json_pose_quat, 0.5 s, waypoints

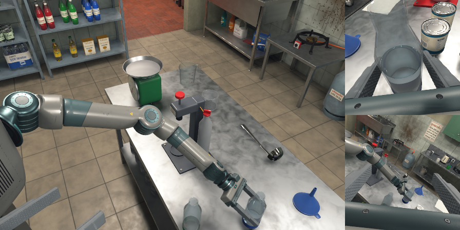R 485 -42 643, 29 93 -21, 94 -24 26, 128. L 910 402 87, 83 -21 -51, -25 -97 -1, 83. Camera 746 -238 1112, -23 71 -66, 95 31 0
{"right": {"position": [0.485, -0.042, 0.643], "rotation": [0.299, -0.561, -0.541, -0.551], "gripper": 0.128}, "left": {"position": [0.910, 0.402, 0.087], "rotation": [0.059, 0.863, -0.109, 0.490], "gripper": 0.083}}

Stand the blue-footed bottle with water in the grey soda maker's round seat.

{"left": {"position": [0.910, 0.403, 0.087], "gripper": 0.073}}
